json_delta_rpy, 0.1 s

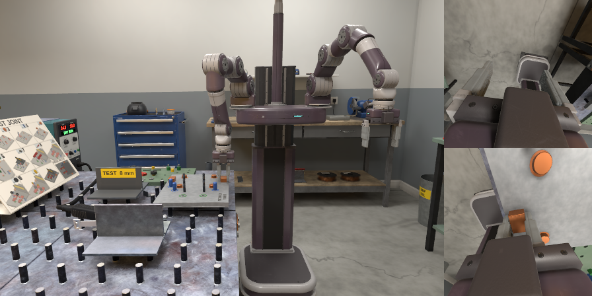R 276 -282 84, 1 0 -100, -1 -100 0, 28. L 510 284 279, 0 0 -100, 0 -100 0, 94. Base. Camera 1580 -249 481, -98 -3 -19, -3 100 -2

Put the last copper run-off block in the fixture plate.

{"right": {"grip": 0.42}}
